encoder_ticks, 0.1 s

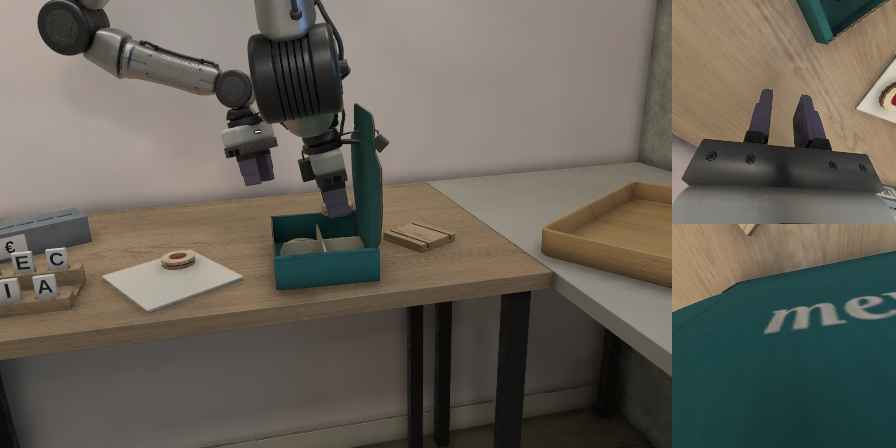R joints 4 8 -68 87 -3 -80 84, 232 27 887, 17 -4 -98, -26 -96 0, 54. L joints -37 22 -19 114 13 -61 -37, 138 195 914, 11 -20 -97, -87 -49 0, 26. Torso joints 652. Base. Camera -139 -894 1181, 35 88 -32, 92 -39 -4
2093,2138,1271,3039,2010,1137,3006,54,1623,2294,1828,3347,2194,1351,1631,26,652,0,0,2048

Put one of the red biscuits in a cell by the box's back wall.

2092,2134,1271,3019,2007,1153,3008,54,1623,2295,1828,3347,2195,1351,1631,26,652,0,0,2048
